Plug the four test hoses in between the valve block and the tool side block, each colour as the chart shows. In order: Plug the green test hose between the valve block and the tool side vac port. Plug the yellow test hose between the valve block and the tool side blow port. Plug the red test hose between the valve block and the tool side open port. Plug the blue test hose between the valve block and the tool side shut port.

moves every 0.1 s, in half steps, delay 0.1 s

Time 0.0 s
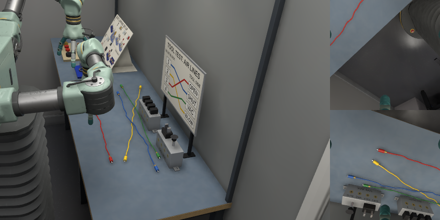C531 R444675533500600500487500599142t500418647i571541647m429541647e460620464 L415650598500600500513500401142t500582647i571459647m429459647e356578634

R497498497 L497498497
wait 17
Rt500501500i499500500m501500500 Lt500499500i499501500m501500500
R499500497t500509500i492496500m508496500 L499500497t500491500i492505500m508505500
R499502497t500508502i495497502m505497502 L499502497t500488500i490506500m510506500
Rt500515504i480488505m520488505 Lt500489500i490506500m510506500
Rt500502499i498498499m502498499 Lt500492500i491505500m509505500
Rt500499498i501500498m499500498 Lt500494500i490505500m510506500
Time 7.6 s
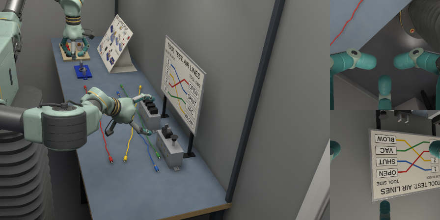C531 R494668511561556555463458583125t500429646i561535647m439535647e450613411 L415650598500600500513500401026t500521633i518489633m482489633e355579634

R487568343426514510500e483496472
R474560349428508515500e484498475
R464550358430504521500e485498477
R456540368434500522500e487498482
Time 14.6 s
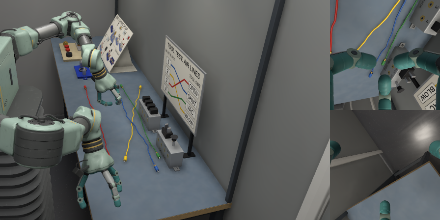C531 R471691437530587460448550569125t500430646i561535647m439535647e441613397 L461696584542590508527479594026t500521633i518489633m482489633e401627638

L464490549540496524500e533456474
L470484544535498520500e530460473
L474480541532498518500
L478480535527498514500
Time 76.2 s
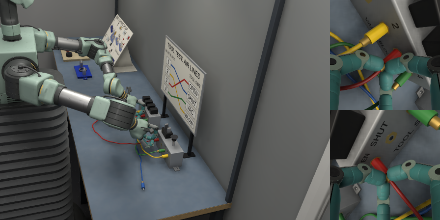C531 R506732568564572528434570472007t500491628i512505632m489504633e473652492 L488732617557579523573438529009t500512631i512495632m489495632e425666664

R483482496t500498501m497502500 L482482495i503496500
R481472492498502499500t500497502i500501500m499502500 L477472495i503497500m497496501
R476466489498508499500t500496503m500502500 L474464495500494500500t500499500
R474462485500518500500t500493503i502503501m497504500 L471462497500486500500t500503499i504498500m495497500
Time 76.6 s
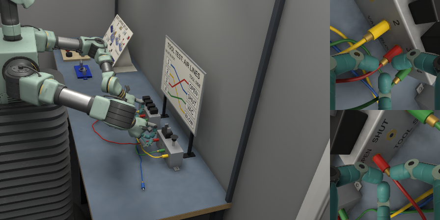C531 R504729567564572528434570472014t500488630i514507632m486506633e473651491 L485729616557579523573439530020t500518633i515490632m485490632e425664665

R473462480502534501500t500493502i504503501m496504500 L468462505500474500500m497499500
R474460471502548501500t500494501 L465462513503462499500i502500500
R474462459501558503500 L462462525503452499500
R476464449501564503500e511478538 L459464537503448499500
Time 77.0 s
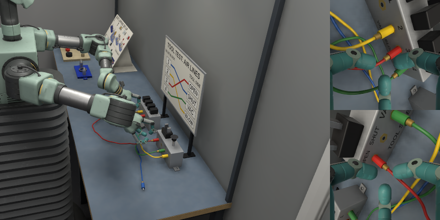C531 R500723563568572515429570487024t500480632i518510633m482510633e474649492 L480723618552579533567438541026t500521632i518489632m482489632e427660664

R478468438501568503500 L457468551503446499500
R481472430501570503500 L455472557502444501500
R484478422499570502500 L457478565500444500500
R487484417498570503500 L460484572500444500500
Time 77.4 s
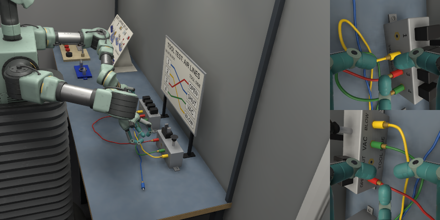C531 R497718551567573488428568516026t500479632i518510633m482510633e475645497 L473718627539578548551438560026t500521632i518490632m482489632e430651662

R491492415499572504500 L463492578503444499500
R495498416501572503500 L465500580503444499500
R498506415501570503500 L469506580503444499500
R499512418501570503500 L473512581501444498500
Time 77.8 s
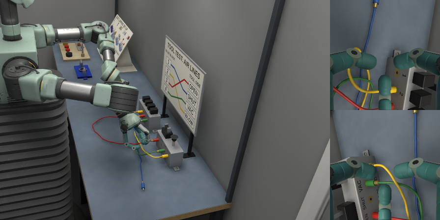C531 R496717536555575463440567545026t500479632i518510633m482510633e475640497 L466717640522577559528437572026t500521632i518490632m482489632e429643664

R501522422501570503500 L477520578500444500500e489508521
R502528427501570503500 L482528574502444501500e487522520
R505536434501570503500 L488538569502444501500
R506540444501568503500 L495542562503446499500
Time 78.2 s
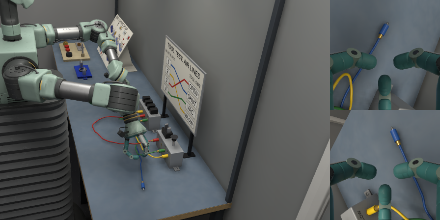C531 R496722521534576444462565566026t500479632i518510633m482510633e475639495 L462722654501577564502436577026t500521632i518490632m482489632e426643668

R504548457501560503500 L500548550501452498500
R504546469501550503500 L504546538501460498500
R503540481502532501500 L507540526501474498500
R500534488e501538503 L508536517
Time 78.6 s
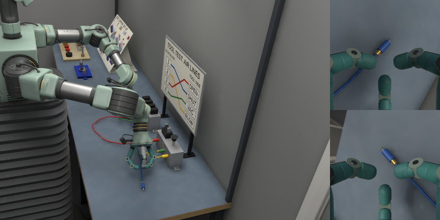C531 R496729514513576437484565575026t500479632i518510633m482510633e475642496 L462729662484577562482436574026t500521632i518490632m482489632e426649668

R499524494 L503524509500496500500
R497512498500502500500
hold
R499494502
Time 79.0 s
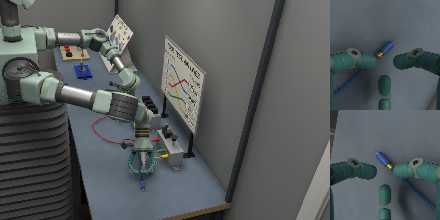C531 R497734513508577436490564576026t500479632i518510633m482510633e475647496 L463734664481576562478435573026t500521632i518490632m482489632e426654667

hold
R498498499
R500504493 L496504507
R500510486 L493512514499502497500
R500520481 L489522521
